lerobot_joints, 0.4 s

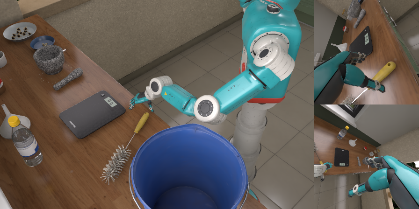R joints 141 1 -86 46 -84 102 -134, 348 5 528, 0 0 -100, 100 0 0, 63, tips 10 -8 81, 14 69 82, 3 70 83, -8 70 80, -19 69 68. L joints 46 19 -59 75 25 -58 32, 423 48 70, 1 3 -100, -96 29 0, 63, tips 10 8 81, 14 -69 82, 3 -70 83, -8 -70 80, -19 -69 68. Torso joints 530. Camera 272 866 934, 8 -69 -72, -100 -8 -4
{"right_j1.pos": 141.3, "right_j2.pos": 1.2, "right_j3.pos": -86.0, "right_j4.pos": 46.3, "right_j5.pos": -83.6, "right_j6.pos": 101.8, "right_j7.pos": -133.9, "right_grip.pos": 100, "right_thumb_x.pos": 9.8, "right_thumb_y.pos": -7.6, "right_thumb_z.pos": 81.3, "right_index_x.pos": 13.9, "right_index_y.pos": 69.4, "right_index_z.pos": 82.1, "right_middle_x.pos": 2.6, "right_middle_y.pos": 69.8, "right_middle_z.pos": 82.7, "right_ring_x.pos": -8.3, "right_ring_y.pos": 70.1, "right_ring_z.pos": 80.3, "right_little_x.pos": -18.6, "right_little_y.pos": 68.6, "right_little_z.pos": 67.6, "left_j1.pos": 46.5, "left_j2.pos": 19.1, "left_j3.pos": -58.7, "left_j4.pos": 74.9, "left_j5.pos": 25.4, "left_j6.pos": -57.5, "left_j7.pos": 32.4, "left_grip.pos": 100, "left_thumb_x.pos": 9.9, "left_thumb_y.pos": 7.7, "left_thumb_z.pos": 81.3, "left_index_x.pos": 13.9, "left_index_y.pos": -69.5, "left_index_z.pos": 82.1, "left_middle_x.pos": 2.6, "left_middle_y.pos": -69.8, "left_middle_z.pos": 82.7, "left_ring_x.pos": -8.3, "left_ring_y.pos": -70.2, "left_ring_z.pos": 80.2, "left_little_x.pos": -18.6, "left_little_y.pos": -68.7, "left_little_z.pos": 67.6, "t1.pos": 529.7}

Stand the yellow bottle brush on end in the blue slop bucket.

{"right_j1.pos": 140.7, "right_j2.pos": 1.2, "right_j3.pos": -84.2, "right_j4.pos": 46.5, "right_j5.pos": -85.3, "right_j6.pos": 102.7, "right_j7.pos": -133.6, "right_grip.pos": 100, "right_thumb_x.pos": 9.8, "right_thumb_y.pos": -7.6, "right_thumb_z.pos": 81.3, "right_index_x.pos": 13.9, "right_index_y.pos": 69.4, "right_index_z.pos": 82.1, "right_middle_x.pos": 2.6, "right_middle_y.pos": 69.8, "right_middle_z.pos": 82.7, "right_ring_x.pos": -8.3, "right_ring_y.pos": 70.0, "right_ring_z.pos": 80.3, "right_little_x.pos": -18.6, "right_little_y.pos": 68.6, "right_little_z.pos": 67.6, "left_j1.pos": 43.2, "left_j2.pos": 17.1, "left_j3.pos": -52.5, "left_j4.pos": 75.0, "left_j5.pos": 22.6, "left_j6.pos": -59.2, "left_j7.pos": 28.1, "left_grip.pos": 100, "left_thumb_x.pos": 9.9, "left_thumb_y.pos": 7.6, "left_thumb_z.pos": 81.3, "left_index_x.pos": 13.9, "left_index_y.pos": -69.4, "left_index_z.pos": 82.1, "left_middle_x.pos": 2.6, "left_middle_y.pos": -69.7, "left_middle_z.pos": 82.7, "left_ring_x.pos": -8.3, "left_ring_y.pos": -70.3, "left_ring_z.pos": 80.2, "left_little_x.pos": -18.6, "left_little_y.pos": -68.6, "left_little_z.pos": 67.6, "t1.pos": 527.8}
